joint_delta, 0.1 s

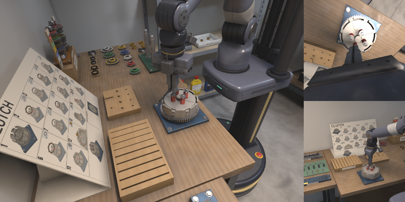R joints -25 28 92 0 60 165, 442 182 1001, 1 1 -100, -65 76 0, 4. Torso joints 525. Base. Camera 635 631 1344, -20 -75 -63, -95 31 -8

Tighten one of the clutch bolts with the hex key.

R500490492501519355496 B500500500
